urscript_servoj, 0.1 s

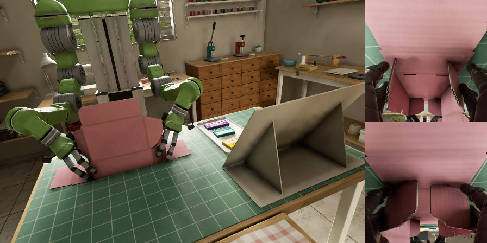R joints 8 -4 44 66 164 139 -52, 501 -113 29, -1 58 -81, -100 -3 -1, 104, tips 18 -60 146, 18 60 147, -18 72 143, -18 -70 144. L joints 12 -9 52 63 162 140 -54, 492 143 33, 1 -57 -82, 100 3 0, 120, tips 19 70 148, 18 -65 148, -18 -67 149, -18 63 149. Torso joints 729. Base. Camera 1206 88 453, -89 19 -41, 25 96 -9
servoj([0.1459, -0.0649, 0.7726, 1.1441, 2.8626, 2.4304, -0.9108]) # right
rq_move(45) # right
set_thumb([0.018, -0.060, 0.146]) # right
set_index([0.018, 0.060, 0.147]) # right
set_middle([-0.018, 0.072, 0.143]) # right
set_ring([-0.018, -0.070, 0.144]) # right
servoj([0.2138, -0.1572, 0.9062, 1.0987, 2.8320, 2.4503, -0.9358]) # left
rq_move(13) # left
set_thumb([0.019, 0.070, 0.148]) # left
set_index([0.018, -0.065, 0.148]) # left
set_middle([-0.018, -0.067, 0.149]) # left
set_ring([-0.018, 0.063, 0.149]) # left
set_torso([0.729])
set_base([0.000, 0.000, 0.0000])

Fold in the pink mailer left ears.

servoj([0.1387, -0.0636, 0.7575, 1.1387, 2.8620, 2.4067, -0.8980]) # right
rq_move(44) # right
set_thumb([0.018, -0.059, 0.146]) # right
set_middle([-0.018, 0.019, 0.145]) # right
set_ring([-0.018, -0.018, 0.145]) # right
servoj([0.2005, -0.1552, 0.9016, 1.1038, 2.8382, 2.4410, -0.9161]) # left
set_thumb([0.019, 0.071, 0.147]) # left
set_middle([-0.018, -0.060, 0.151]) # left
set_ring([-0.018, 0.055, 0.151]) # left
set_base([0.000, 0.000, -0.0001])
